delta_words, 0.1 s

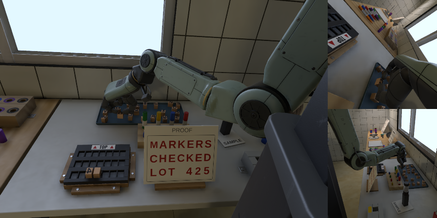R -134 431 631, 1 96 28, -100 0 5, 6, tips 22 37 129, 24 72 131, 8 53 77, -13 50 68. Base. Camera 470, 4 54 84, 100 -8 0

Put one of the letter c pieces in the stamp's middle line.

R right 3 up 23 near 16 cw 6 close 6t500508497i501492496m500500500r500500499 B500500500
